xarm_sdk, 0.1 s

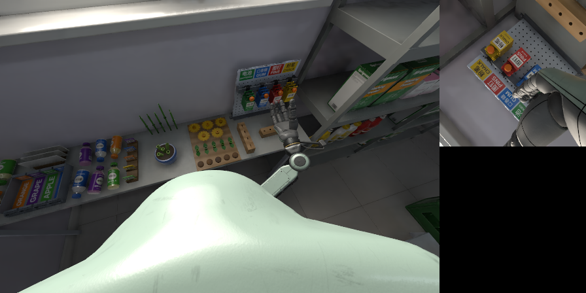R 532 -360 1148, 72 12 69, 70 -13 -71, 115, tips 20 -13 147, 27 123 150, 6 126 150, -16 126 146. Base. Camera 96 -10 1607, 50 -7 -87, -14 -99 0
arm.set_servo_cartesian([532.1, -360.2, 1148.1, -45.8, -10.3, -90.3])
arm.set_gripper_position(850)
arm.move_thumb(19.5, -13.1, 147.4)
arm.move_index(27.3, 123.3, 149.7)
arm.move_middle(5.6, 125.6, 149.6)
arm.move_ring(-16.0, 125.9, 145.9)
base.move(0.0, 0.0, 0.0)

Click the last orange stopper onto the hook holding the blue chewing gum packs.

finish()
